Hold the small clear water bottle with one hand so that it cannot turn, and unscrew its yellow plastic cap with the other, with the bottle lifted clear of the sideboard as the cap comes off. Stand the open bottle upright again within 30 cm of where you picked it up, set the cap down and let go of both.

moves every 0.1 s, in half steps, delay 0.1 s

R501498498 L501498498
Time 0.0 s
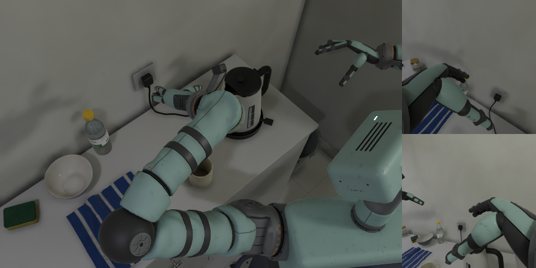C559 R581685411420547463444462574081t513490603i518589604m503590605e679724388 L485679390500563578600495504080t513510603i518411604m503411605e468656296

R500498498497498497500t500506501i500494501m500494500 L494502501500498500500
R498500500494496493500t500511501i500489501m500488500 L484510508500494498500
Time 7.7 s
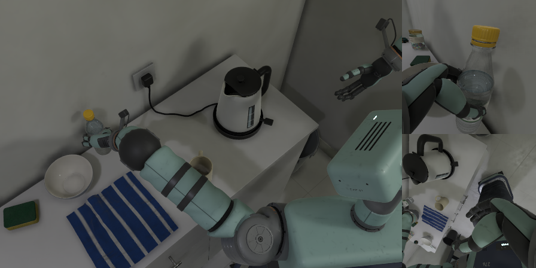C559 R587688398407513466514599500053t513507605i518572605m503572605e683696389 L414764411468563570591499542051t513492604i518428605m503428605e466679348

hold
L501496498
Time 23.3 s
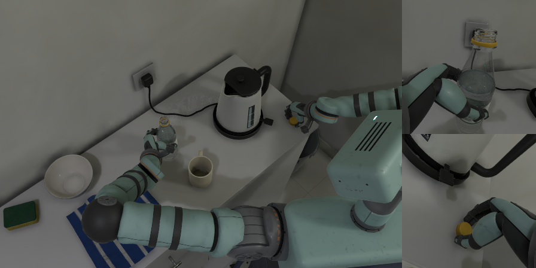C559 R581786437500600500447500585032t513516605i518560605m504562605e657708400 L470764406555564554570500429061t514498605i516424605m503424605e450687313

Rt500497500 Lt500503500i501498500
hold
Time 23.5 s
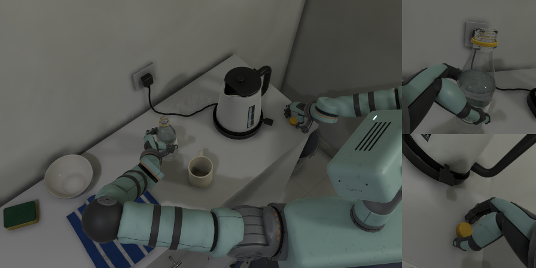C559 R581786437500600500447500585042t513511605i518566605m504567605e657708400 L470764406555564554570500429075t513504604i517416605m503418605e449687313

Lm501500500
R501494498 L501494496
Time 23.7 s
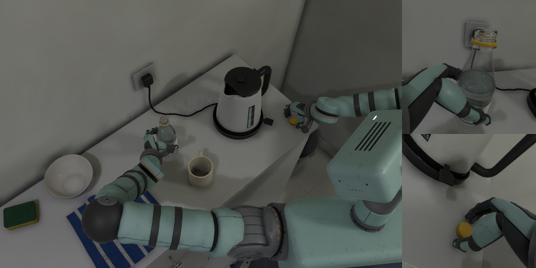C559 R581786437500600500447500585044t513511605i518567605m504567605e657708400 L470764406555564554570500429074t513505604i518418605m503418605e450687313

R501484498 L494488491
R501472498 L488480484
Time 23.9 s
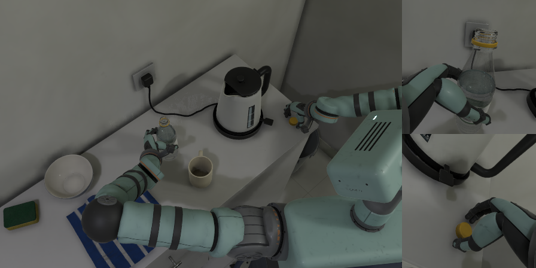C559 R580785437500600500447500585044t513511605i518567605m504568605e657707400 L469763405555564554570500429074t513504605i518418605m504418605e450686313

R502450500 L477466473
R501430498 L468452463
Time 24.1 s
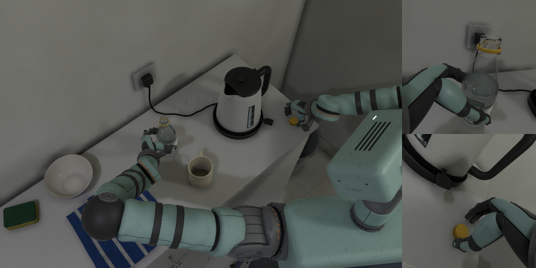C559 R580780437500600500447500585044t513511605i518567605m504568605e658703400 L467760402555564554570500429074t513504605i518418605m504418605e452679313

R503418497 L465444459
R501416498 L466442461
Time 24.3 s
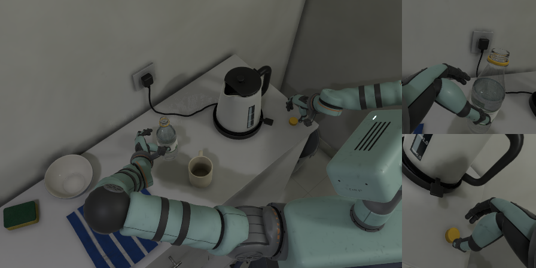C559 R580774437500600500447500585044t513511605i518567605m504568605e659700400 L464756399555564554570500429074t513504605i518418605m504418605e454674313

R502424500 L469444467
R502436500 L477450473
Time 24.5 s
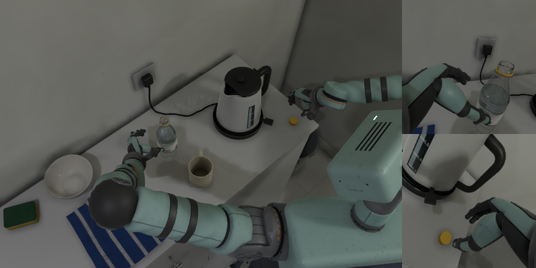C559 R581763437500600500448500585044t513511605i518567605m504568605e660691399 L459748394555564554570500429074t513504605i518418605m504418605e461662312

R501454498 L485462483
R501470498 L494474491
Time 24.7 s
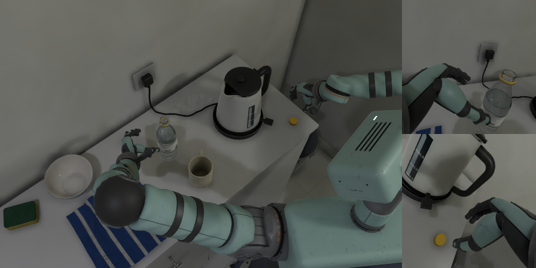C559 R581758437500600500447500585044t513511605i518567605m504568605e661688398 L457744392555564554570500429074t513504605i518418605m504418605e463658312

R502484500 L499486496
hold
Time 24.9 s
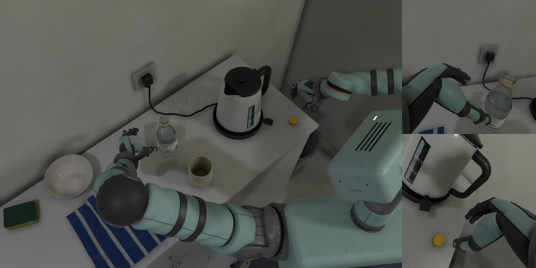C559 R581756437500600500447500585044t513511605i518567605m504568605e661687398 L456743392555564554570500429074t513504605i518418605m504418605e464657312

L501496498
hold
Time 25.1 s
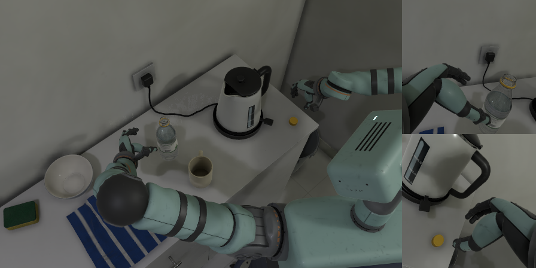C559 R581756437500600500447500585044t513511605i518567605m504568605e661687398 L456743392555564554570500429074t513504605i518418605m504418605e464657312

hold
hold
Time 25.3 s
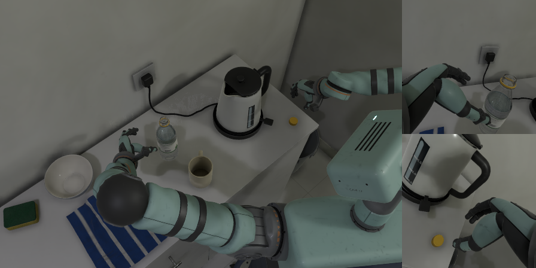C559 R581756437500600500447500585044t513511605i518567605m504568605e661687398 L456743392555564554570500429074t513504605i518418605m504418605e464657312

hold
hold
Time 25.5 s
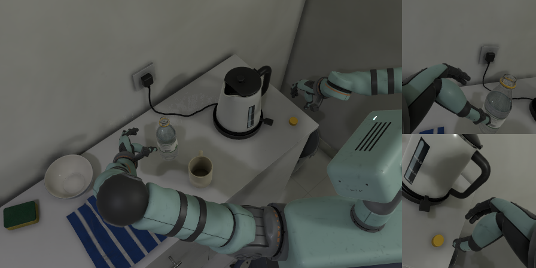C559 R581756437500600500447500585044t513511605i518567605m504568605e661687398 L456743392555564554570500429074t513504605i518418605m504418605e464657312

hold
hold
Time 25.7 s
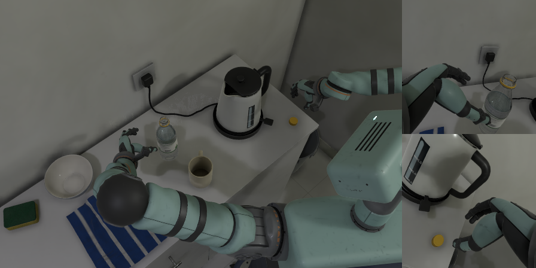C559 R581756437500600500447500585044t513511605i518567605m504568605e661687398 L456743392555564554570500429074t513504605i518418605m504418605e464657312

done
